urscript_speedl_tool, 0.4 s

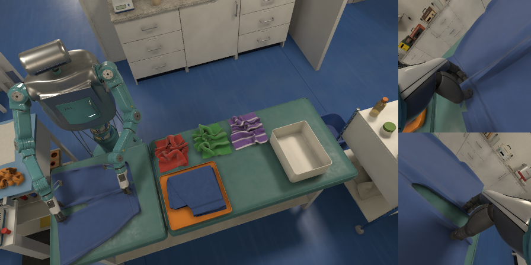R -906 1538 470, 0 100 0, 36 0 -93, 66, tips 15 7 127, 21 89 127, 4 88 125. L -544 1540 610, 0 100 -1, -36 1 93, 24, tips 16 -32 122, 21 -68 124, 4 -74 124. Base. Camera 2253, -6 84 54, 100 7 0

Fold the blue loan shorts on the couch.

speedl(in_tool([-0.001, -0.001, -0.003, 0.00, 0.00, 0.00]), a=5) # right
rq_move(113) # right
set_thumb([-0.001, -0.021, -0.002]) # right
set_index([0.000, 0.009, -0.003]) # right
set_middle([0.000, -0.003, 0.000]) # right
speedl(in_tool([0.000, 0.000, 0.000, 0.00, 0.00, 0.00]), a=5) # left
rq_move(117) # left
set_thumb([0.000, 0.038, 0.004]) # left
set_index([0.000, -0.022, 0.002]) # left
set_middle([0.000, -0.012, 0.002]) # left
set_base([0.000, 0.000, 0.000])
